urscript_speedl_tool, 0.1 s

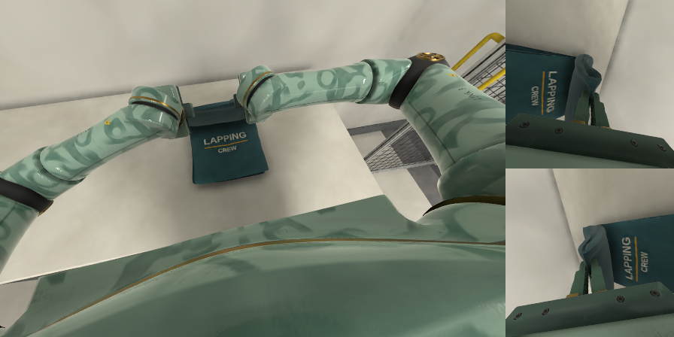R -16 358 403, -16 69 71, 16 72 -67, 7. L -201 359 358, -16 68 71, -15 -73 67, 6. Base. Camera 591, 0 90 44, 100 0 0

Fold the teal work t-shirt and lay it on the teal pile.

speedl(in_tool([0.000, 0.023, 0.004, 0.04, -0.03, 0.01]), a=5) # right
rq_move(244) # right
speedl(in_tool([0.002, -0.018, 0.001, 0.00, 0.02, 0.02]), a=5) # left
rq_move(246) # left
set_base([0.000, 0.000, 0.00])
